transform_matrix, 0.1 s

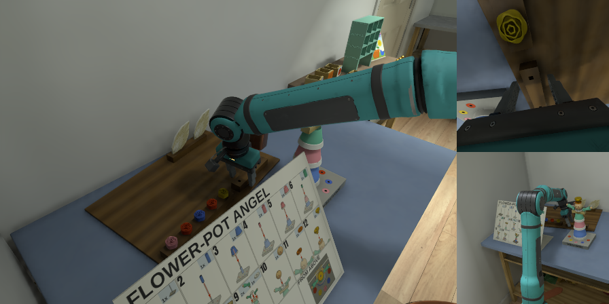R 749 134 36, 5 -26 -96, 98 20 0, 56. Base. Camera 309 607 586, 59 -56 -58, -68 -73 1
matrix: -0.195 0.979 0.049 0.749 0.945 0.202 -0.258 0.134 -0.262 -0.004 -0.965 0.036; gripper: 0.056
base: 0.000 0.000 0.000

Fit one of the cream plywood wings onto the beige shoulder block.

matrix: -0.196 0.979 0.050 0.749 0.945 0.202 -0.258 0.133 -0.262 -0.003 -0.965 0.029
